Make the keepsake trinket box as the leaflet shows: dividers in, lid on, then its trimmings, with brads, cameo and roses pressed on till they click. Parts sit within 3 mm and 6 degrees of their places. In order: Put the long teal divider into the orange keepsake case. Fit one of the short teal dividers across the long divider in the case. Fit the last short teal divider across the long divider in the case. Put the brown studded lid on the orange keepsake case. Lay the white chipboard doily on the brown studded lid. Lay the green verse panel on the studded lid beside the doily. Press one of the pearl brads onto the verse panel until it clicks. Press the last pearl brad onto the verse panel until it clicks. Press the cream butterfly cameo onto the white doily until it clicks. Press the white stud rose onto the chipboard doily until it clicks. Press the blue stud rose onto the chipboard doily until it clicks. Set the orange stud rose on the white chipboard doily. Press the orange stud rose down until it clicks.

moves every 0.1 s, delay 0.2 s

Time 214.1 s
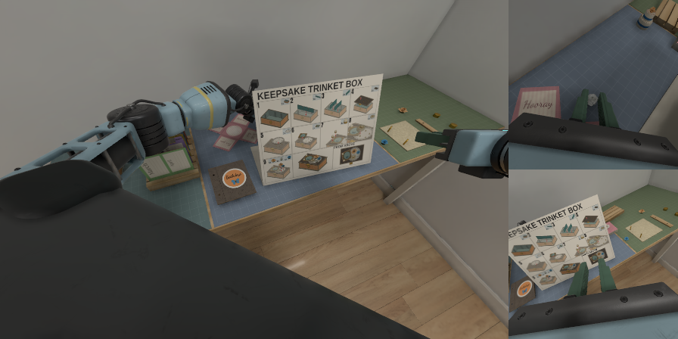C553 R587563318499557582600500501020e618584225 L511621412543573553578499437019e438566325 E525553

hold
R500489500 L500489500
R500477499 L500476500
R501469496500501500500 L499465501e492480505
R503468492499503500500 L499462500
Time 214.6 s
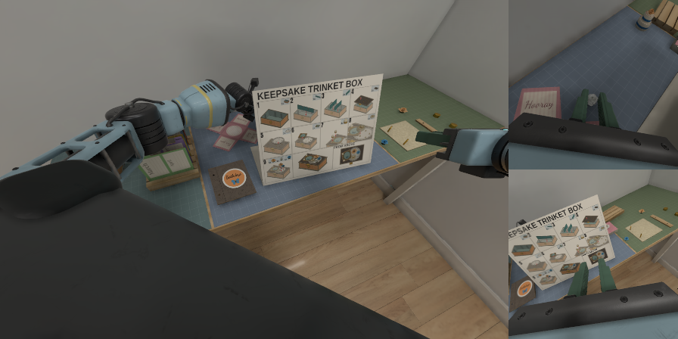C553 R587561317499557582600500501020e618583226 L511619412543573553578499437019e437565326 E525553

R505472485498506500500 L500459500
R507480476497508500500e511479499 L500461500
R510490467497511501500e519476484 L500466500
R512497463496513501500e523473475 L500474500
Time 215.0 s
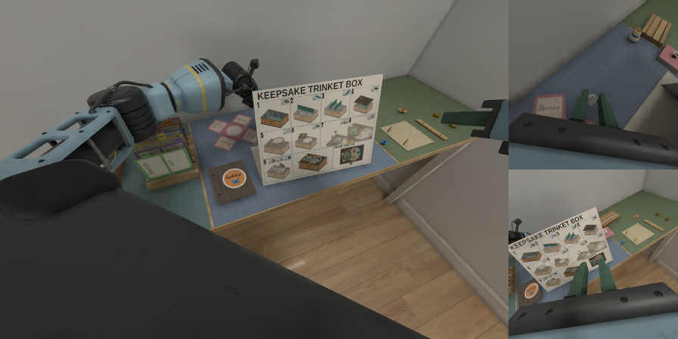C553 R588548314503558581600500496020e620575232 L511603412543573553578499437019e434557327 E525553

R510500466496511501500e519475475 L500486500
R508500473496509501500e514479480
R504501485e507488489
R501501495
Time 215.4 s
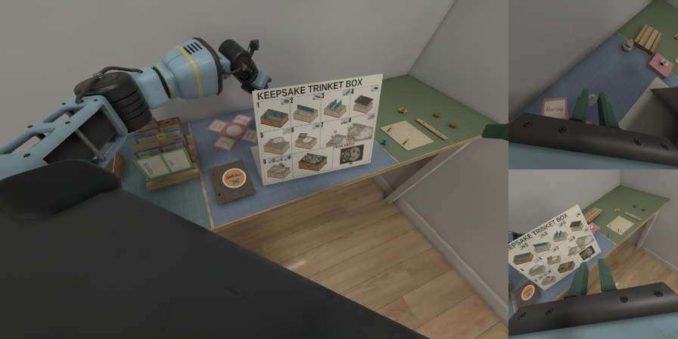C553 R593546299516562577598501480020e628565223 L511591412543573553578499437019e432551328 E525553

hold
hold
hold
B499501506
B499502516
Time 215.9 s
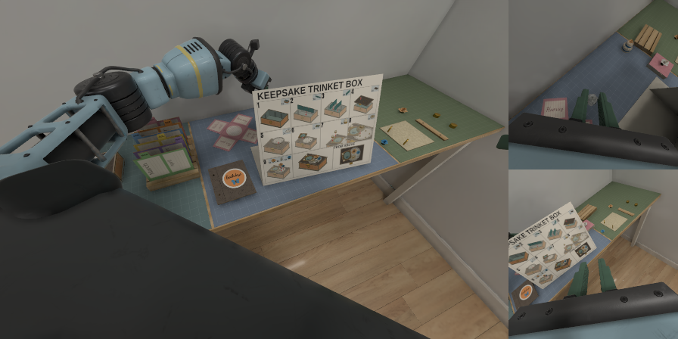C553 R594546295519564575597501475020e630562220 L511591412543573553578499437019e433551328 E525553

B499503527
B499505537
B498506547
B497507556
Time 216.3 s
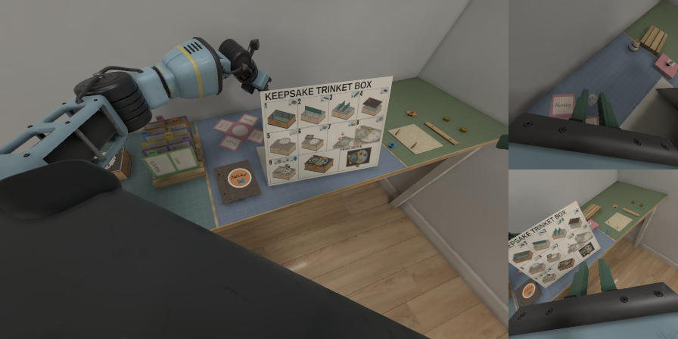C553 R594546295518564575597501476020e630562220 L511591412543573553578500437019e432551328 E525553

B497507564
B496508570
B496509574
B496509577
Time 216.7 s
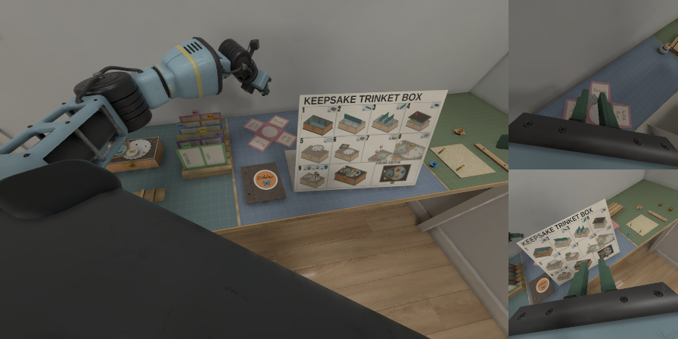C553 R594546295518564575597501476020e630562220 L511591412543573553578499437019e432551328 E525553

B496509579
B496509578
B497509576
B497509572
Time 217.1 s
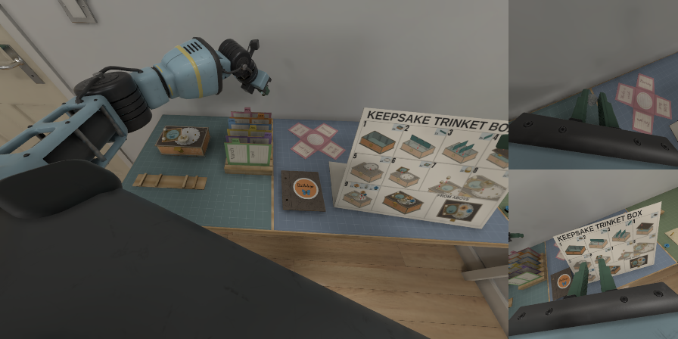C553 R594546295518564575597501476020e630562220 L511592412543573553578499437019e432551328 E525553

B497508567
B497507561
L500499499500499501500 B497506553
B498505543
